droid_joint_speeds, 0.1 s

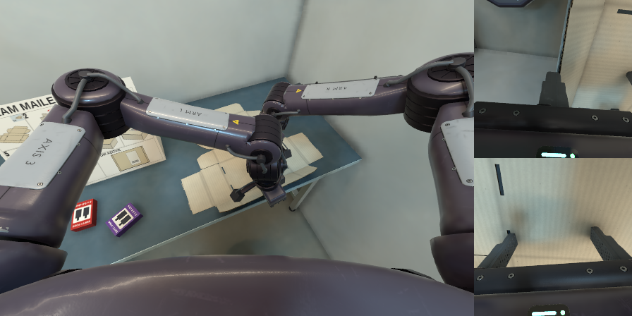R joints 95 20 -122 83 -56 6 119, 532 -98 816, 8 5 -100, -57 82 0, 110. L joints 88 5 -103 103 -67 -10 122, 355 -101 861, 8 -19 -98, 91 42 -1, 0. Torso joints 715. Base. Head 0 56. Camera 122 -1 1414, 56 0 -83, 0 -100 0

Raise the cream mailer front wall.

[0.00, 0.00, 0.00, -0.01, 0.00, 0.00, 0.00, 0.00, 0.10, 0.22, 0.06, -0.15, -0.01, 0.20, -0.34, 1.00, -0.001, 0.000, 0.000, 0.00, 0.00, 0.00]
